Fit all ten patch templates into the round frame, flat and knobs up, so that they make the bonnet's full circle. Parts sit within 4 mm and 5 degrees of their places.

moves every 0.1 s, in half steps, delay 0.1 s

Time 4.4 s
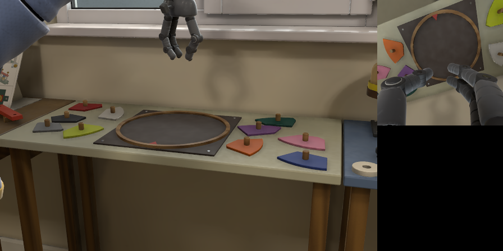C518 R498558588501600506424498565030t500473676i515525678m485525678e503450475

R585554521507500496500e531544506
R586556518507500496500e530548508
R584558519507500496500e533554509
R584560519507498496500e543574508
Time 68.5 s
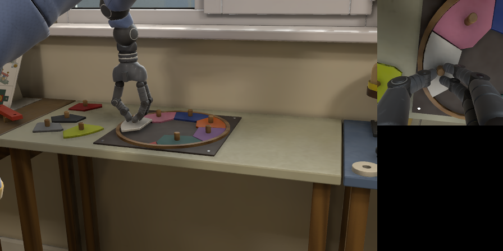C518 R453608595504600500598496481007t500483676i515515678m485509677e490462511

R495504503499502498500
R493500504499504498500
R493500504500504500500
R495502503
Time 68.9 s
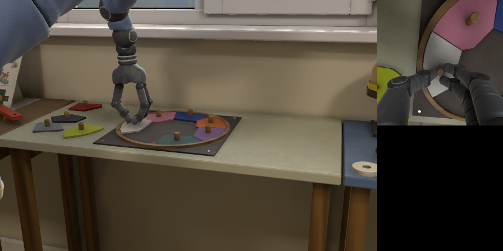C518 R452609595505600500598495478007t500483676i515515678m485509677e489463513

R498502501
hold
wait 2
R497498499t500501500i500498499
R497500499t500499500i500499500
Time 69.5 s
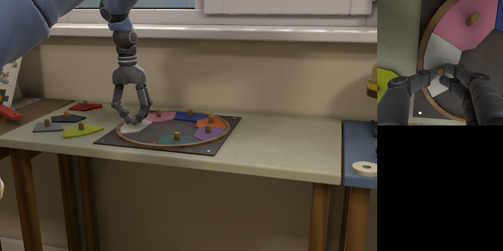C518 R453610596504600500598496478008t500482676i515515678m485509677e489463513

Rt500498500i500502500m500502500
Rt500497500i500503500m500503500
Rt500496500i500504500m500505500
R497494499t500492500i500508500m500512501
R497476499i500508500m500513501
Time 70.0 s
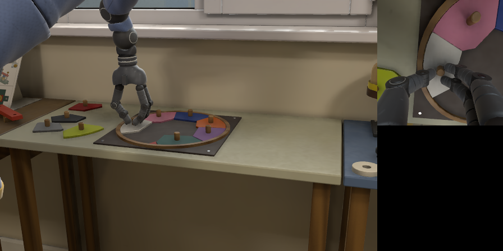C518 R453610596504600500598496478018t500477676i515520678m485515677e489463513

R494458501m500511501
R482450505
R468452513
R441468526498500501500
